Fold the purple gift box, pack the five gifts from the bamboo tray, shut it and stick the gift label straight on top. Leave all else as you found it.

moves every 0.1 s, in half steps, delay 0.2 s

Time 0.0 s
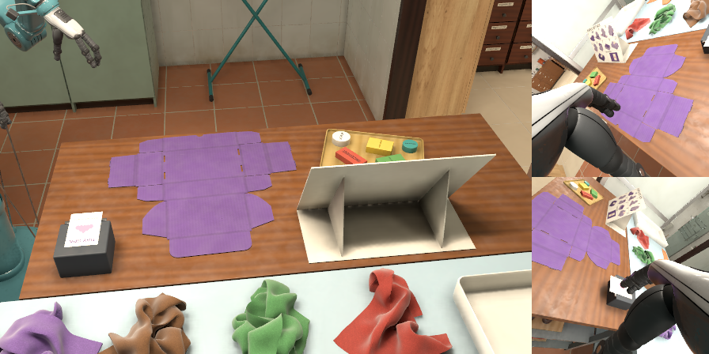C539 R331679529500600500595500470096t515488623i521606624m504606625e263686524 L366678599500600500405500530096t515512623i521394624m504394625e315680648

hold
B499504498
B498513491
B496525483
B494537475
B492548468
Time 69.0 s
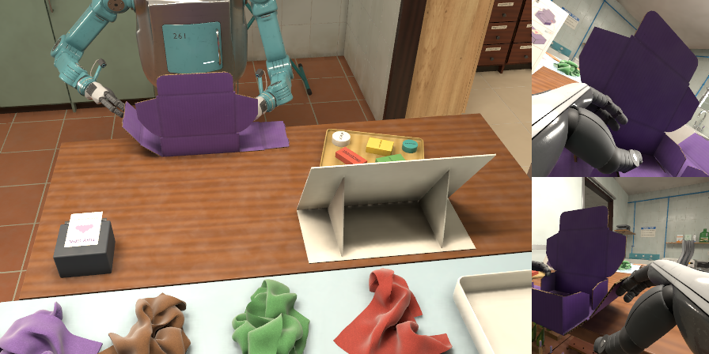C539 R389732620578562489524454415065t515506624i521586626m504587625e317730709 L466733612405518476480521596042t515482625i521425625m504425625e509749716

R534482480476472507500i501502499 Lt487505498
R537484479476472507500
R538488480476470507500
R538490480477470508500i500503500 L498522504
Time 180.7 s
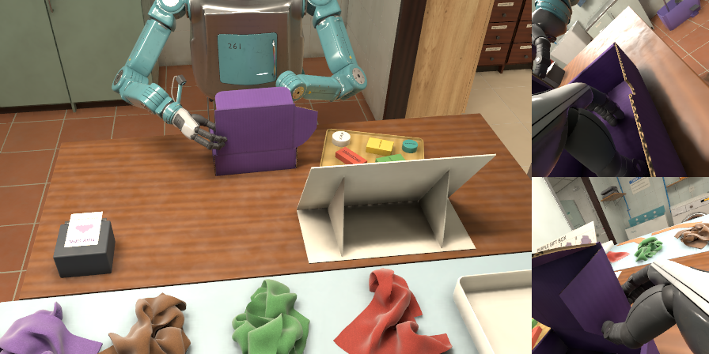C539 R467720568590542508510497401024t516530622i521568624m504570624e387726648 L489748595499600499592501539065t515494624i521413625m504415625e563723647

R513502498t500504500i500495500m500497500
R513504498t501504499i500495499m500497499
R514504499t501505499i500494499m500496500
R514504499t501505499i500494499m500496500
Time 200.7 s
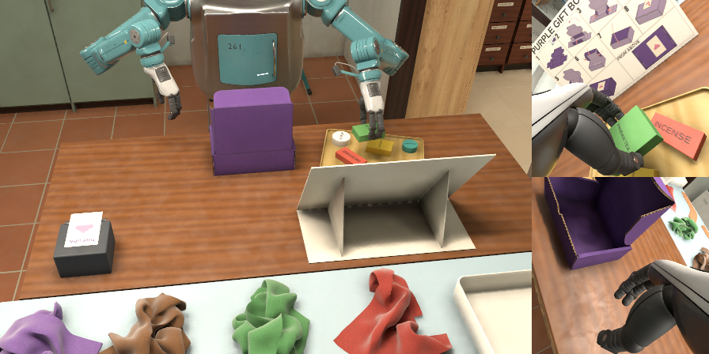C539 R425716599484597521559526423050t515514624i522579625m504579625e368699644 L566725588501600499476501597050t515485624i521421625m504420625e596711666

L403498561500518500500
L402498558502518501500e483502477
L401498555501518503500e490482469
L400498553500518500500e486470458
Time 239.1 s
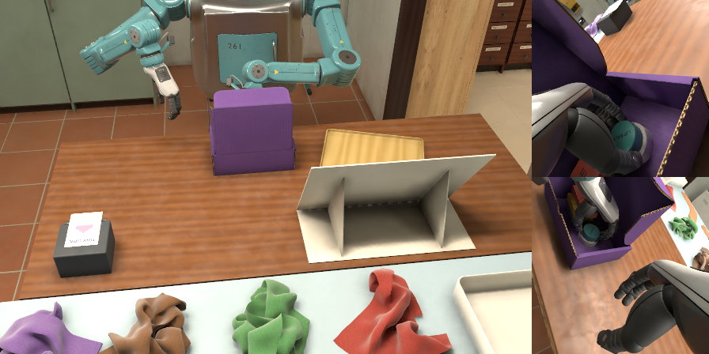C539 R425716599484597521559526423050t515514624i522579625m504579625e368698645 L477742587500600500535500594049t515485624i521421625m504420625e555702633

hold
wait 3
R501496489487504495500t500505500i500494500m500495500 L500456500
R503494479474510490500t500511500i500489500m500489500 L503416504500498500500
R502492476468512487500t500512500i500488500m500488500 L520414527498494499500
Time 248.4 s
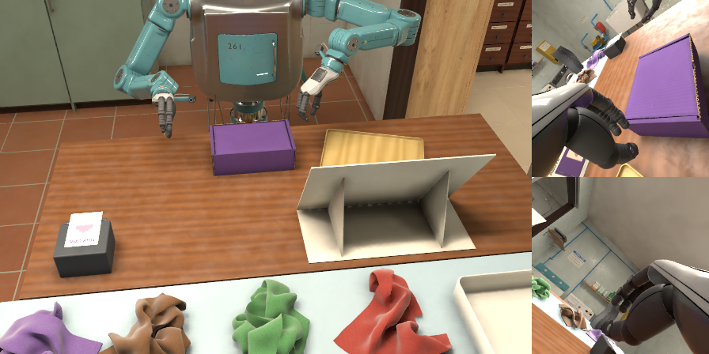C539 R430715567510553416507415447024t515527624i521566625m504566625e381737673 L528717593494600494568509573023t515472624i521434625m504434625e602681659

B500486503
L498500499 B500471506
B500458509
B501448511
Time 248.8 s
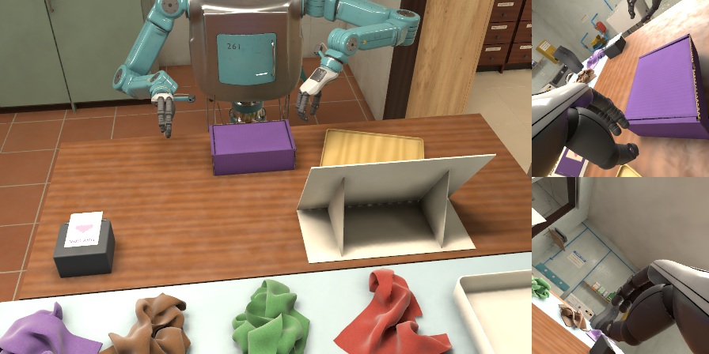C539 R428714567511553416507415447024t515527624i521566625m504566625e375737672 L525717593494600494567509573024t515473624i521434625m504434625e596681660

B501443512
B501442512
B501446511
B501454510
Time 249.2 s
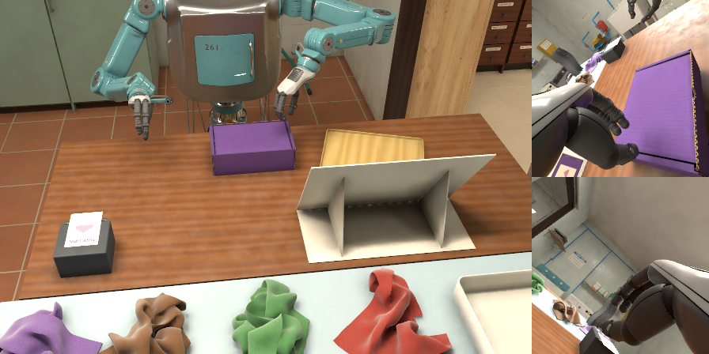C539 R410715563514553416509415448024t515527624i521566625m504566625e353737666 L506717592494600493565509576024t515473624i521434625m504434625e575681662

B500465508
B500479505
hold
hold
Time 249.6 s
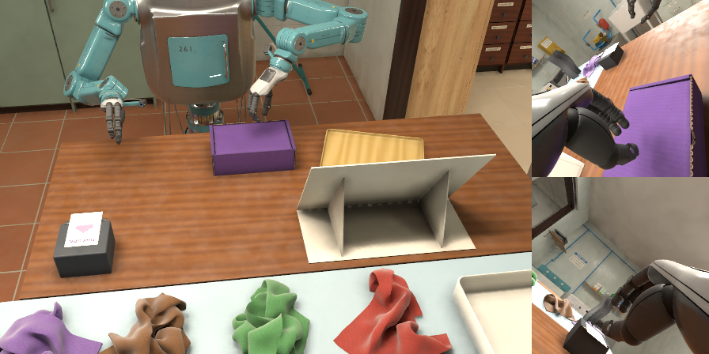C539 R395715560516553417510415448024t515527624i521566625m504566625e338737662 L491717592495600493563509578024t515473624i521434625m504434625e560681663

R497510460500502500500 B500500500
R484520421500504500500
R477526401500504500500
R481526401500504500500
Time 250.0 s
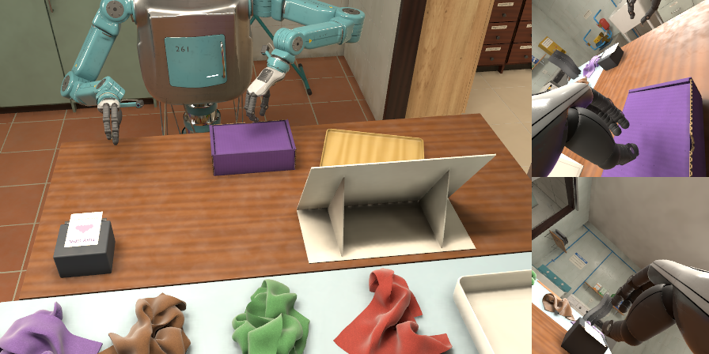C539 R394716554515553417510415448024t515527624i521566625m504566625e340737658 L491717592494600493562509578024t515473624i521434625m504434625e560681663

R483524402500504500500
R481524403500504500500
R479524402500504500500
R482522408500504500500
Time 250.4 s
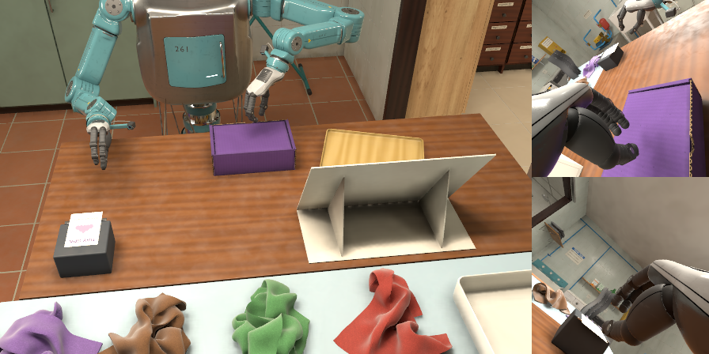C539 R389721534513553416509415447024t515527624i521566625m504566625e348735647 L490717592495600493562509578024t515473624i521434625m504434625e560681663

R491514442
R496506477
hold
hold
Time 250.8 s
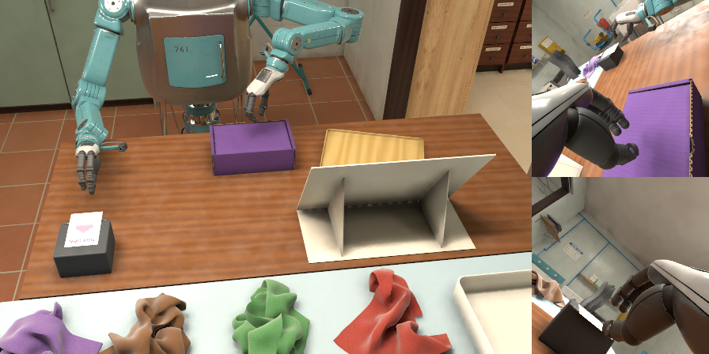C539 R386725518512553416507415447024t515527624i521566625m504566625e355731639 L490717591495600493562509578024t515473624i521434625m504434625e559681663

hold
R502522476496502500500
R503542454493502501500
R509544446496500500500
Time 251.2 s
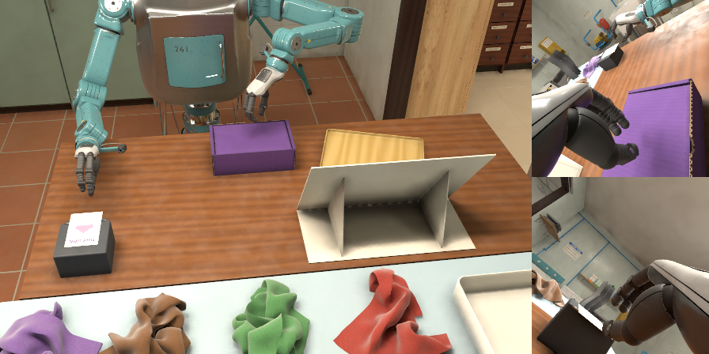C539 R386726516511552415507415448024t515527624i521566625m504566625e358732638 L490717592495600493562509578024t515473624i521434625m504434625e559681663

R510526448
R508510452
R508504456
R507500474
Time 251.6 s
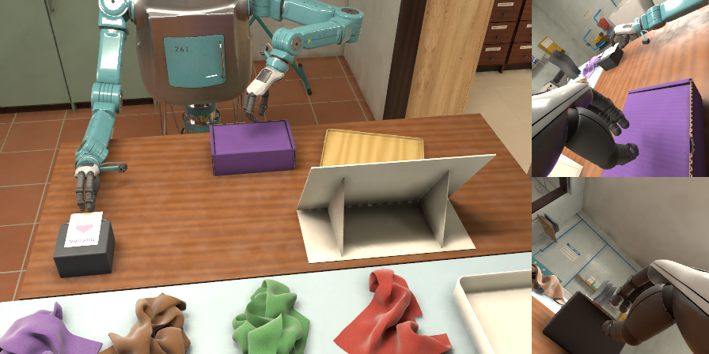C539 R387733505511550414507414450024t515527624i521566625m504566625e374726629 L490717592495600493562509578024t515473624i521434625m504434625e559681663

R505500491
hold
Rt500504500i500498500m500497500
Rt500506500i500496500m500495500
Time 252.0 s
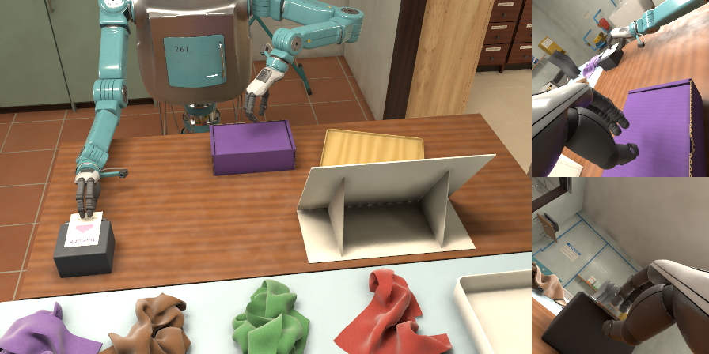C539 R389733502511550414507414450024t515527624i521566625m504566625e377721626 L490717592495600493562509578024t515473624i521434625m504434625e559681663

Ri500496500m500495500
Rt500505500i500496500m500495500
Rt500504500i500496500m500495500
Rt500504500i500496500m500495500
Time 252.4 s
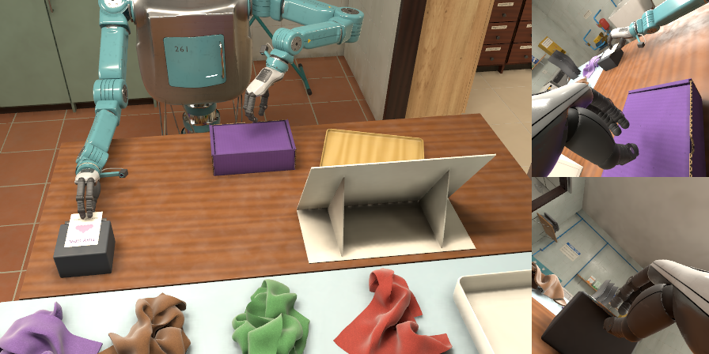C539 R389733502511550414507414450013t515533624i521562625m504561625e377721626 L490717592495600493562509578024t515473624i521434625m504434625e559681663

Rt500505500i500495500m500495500
Rt500505500i500495500m500495500
Rt500505500i500495500m500495500
Rt500502500i500495500m500499500
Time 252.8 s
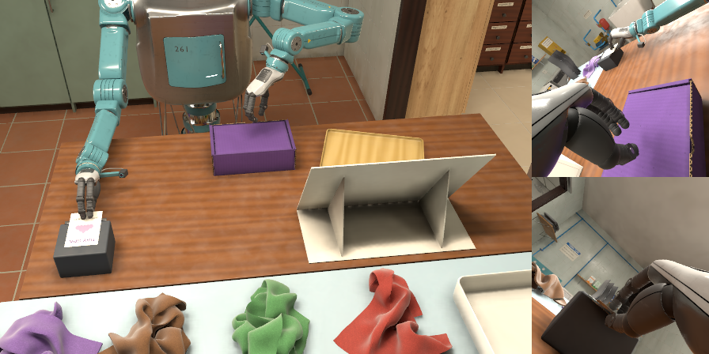C539 R389733502511550414507414450002t515538625i521556625m504555626e377721626 L490717592495600493562509578024t515473624i521434625m504434625e559681663

Rt500504498i500498499m500497498
Rt501512496i500494497m500495497
Rt502518493i499490495m500493496
Rt502519492i499488495m501492496
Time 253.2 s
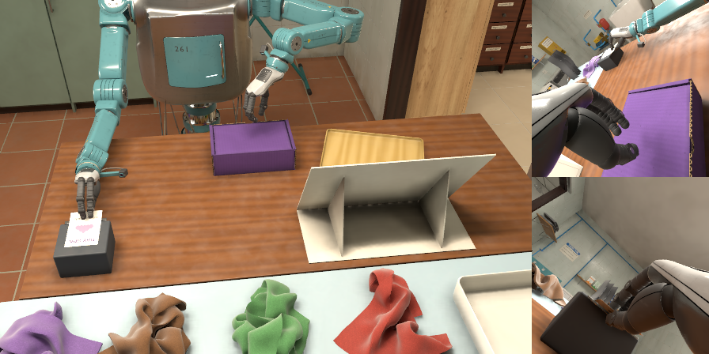C539 R388733502511550414507414450000t515540624i521554625m504555626e377721626 L490717592495600493562509578024t515473624i521434625m504434625e559681663

R499500502500500500500m501491496
R497492510496500498500t502517493i499488495
R497482519494500499500
R497472526494500499500
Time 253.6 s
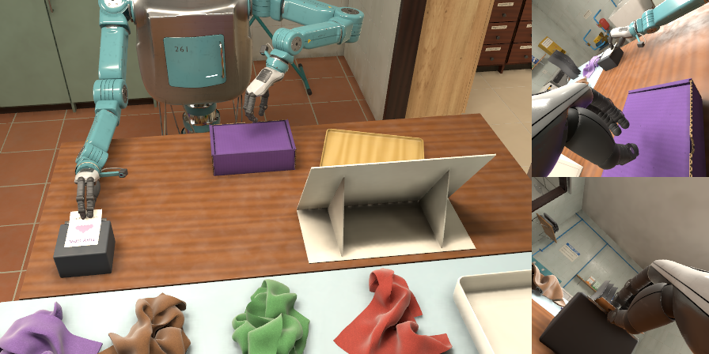C539 R388732502511549414507413451000t515543623i521554625m504554626e377722626 L490717591495600493562509578024t515473624i521434625m504434625e559681663

R498468524492500498500
R497462521488500498500
R496452523485500499500
R495448529485500499500
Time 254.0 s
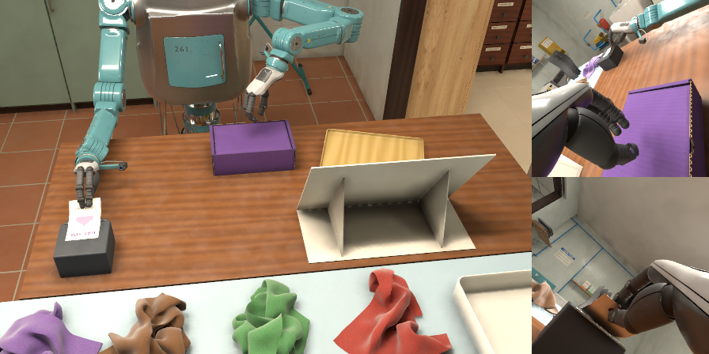C539 R388725507511544411506410457000t515543623i521554625m504553625e374728632 L490717592495600493562509578024t515473624i521434625m504434625e559681663

R495454538485500499500
R492462555488500498500
R489470574489500499500
R488476585
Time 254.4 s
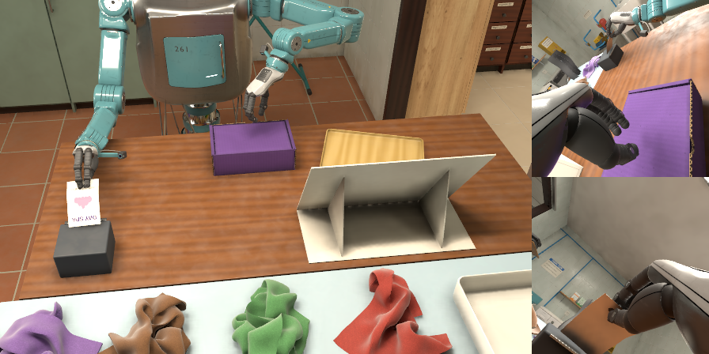C539 R387715515512535407505406466000t516543623i521554625m504553625e370734638 L490717592494600493562509578024t515473624i521434625m504434625e559681663

R489478587494500499500
R489480587e450528566
R489482587496500500500e452522567
R489480587494500499500e457518565
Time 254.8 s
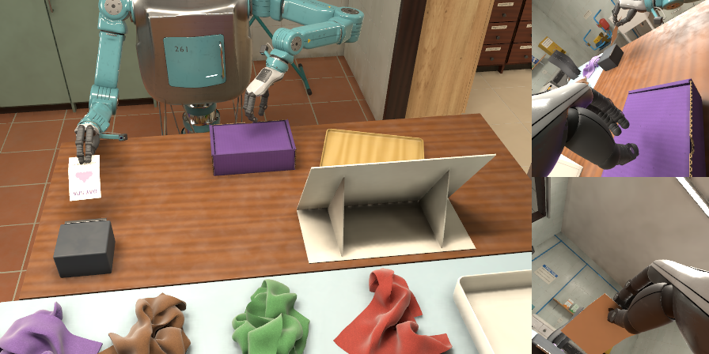C539 R384710534512531406504405470000t516543623i521554625m504553625e360742652 L490717592494600493562509578024t515473624i521434625m504434625e559681663

R487480586494500499500e465516568
R487480586496500500500e470514568
R486482579496500500500e476510564
R491488550
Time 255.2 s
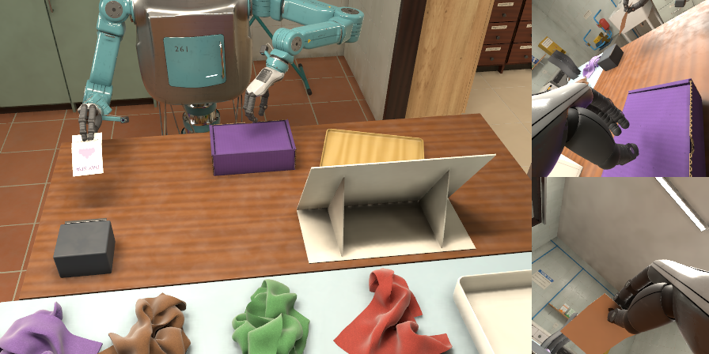C539 R382706552512527405504404473000t516543623i521554625m504553625e352745666 L490717592494600493562509578024t515473624i521434625m504434625e559681663

R495496518
hold
hold
hold
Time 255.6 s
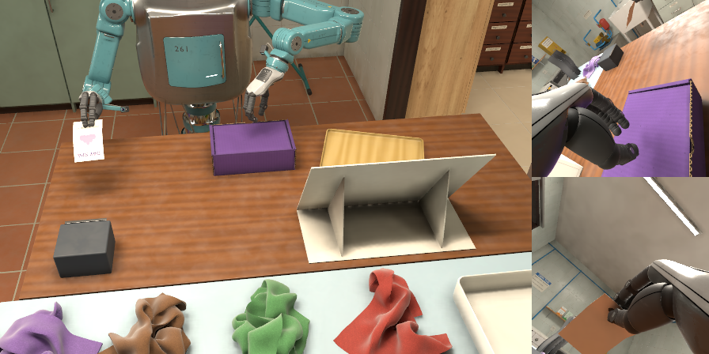C539 R381705559512526404504404474000t516543623i521554625m504553625e350746672 L490717592495600493562509578024t515473624i521434625m504434625e559681663

hold
Re481492497
Re464484494
Re455480491
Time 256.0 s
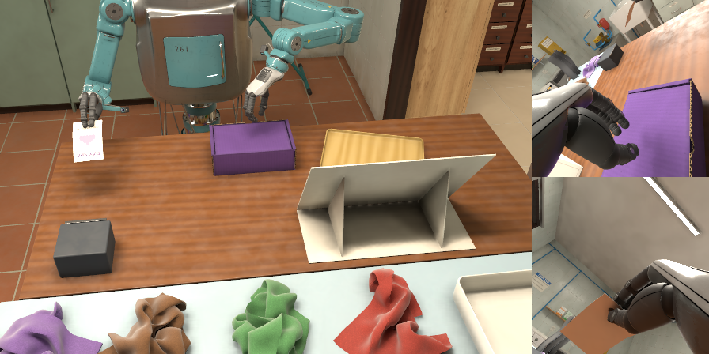C539 R381705559512526404503403474000t516543623i521554625m504553625e349745672 L490717592495600493562509578024t515473624i521434625m504434625e559681663

Rt502515494i499488495e454476488
Re449470485
Re445462484
R502500501e443456480
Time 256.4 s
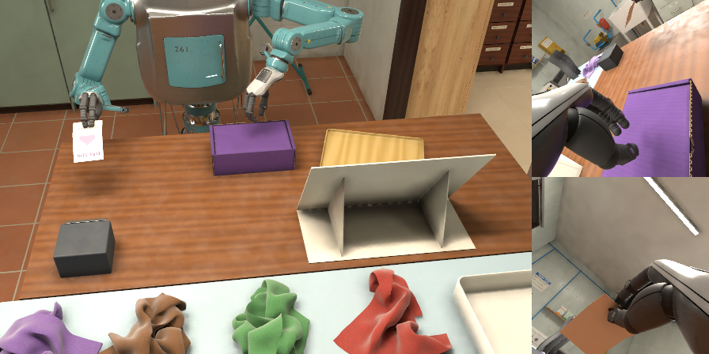C539 R381705558512526404503403474000t516543623i521553625m504553625e339740669 L490717592495600493562509578024t515473624i521434625m504434625e559681663

Re445450476
Re445446475
Re449444472
Re455442470
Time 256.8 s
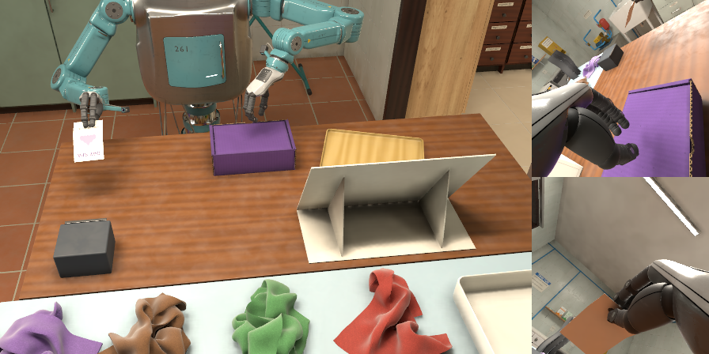C539 R381704559512526404503403474000t516543624i522553625m504553625e327731665 L490717592495600493562509578024t515473624i521434625m504434625e559681663

Re459440471
R500500500500498500500e466440470
Re472444471
Re479448472
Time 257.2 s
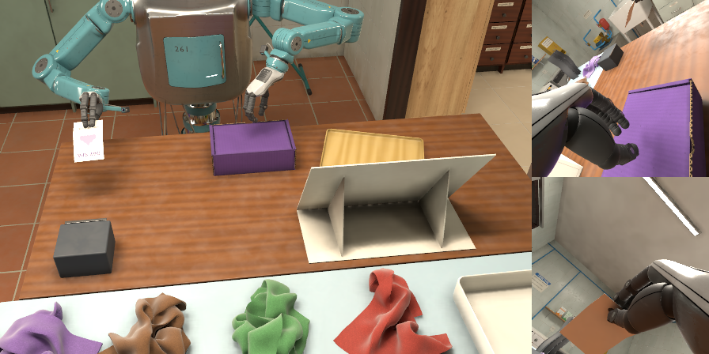C539 R381704559513526404503403474000t516543624i522553625m504553625e319718659 L490717592495600493562509578024t515473624i521434625m504434625e559681663

Re485450473
Re488452475
R518500508e500472475 L515500497501504498500
R556502522e523510471 L550502491504512497500
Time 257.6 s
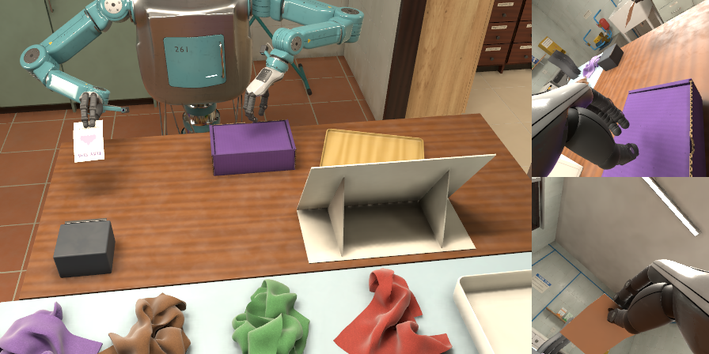C539 R381704559513526404503403475000t516543624i522553625m504553625e315708653 L490717592495600493562509578024t515473624i521434625m504434625e559681663

R591504534e545542468 L579502484505518496500
R604504539e558554466 L590502481505522496500
R602504538e567556466 L590500481506522494500
R600504539e575554468 L589500483506522494500
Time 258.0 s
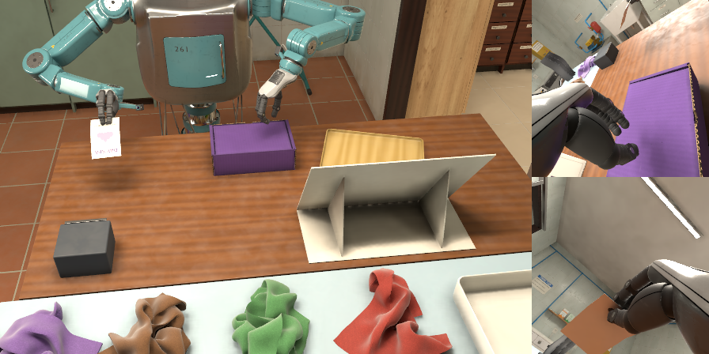C539 R397705565513526404504403474000t516543624i522553625m504553625e323714647 L504717589497600496571505570024t515473624i521434625m504433625e561681666

R601502540e582552472 L571500487505518496500
R601502540e587548475 L538500493502510496500
R601504540e592546478
R600504539e596540482
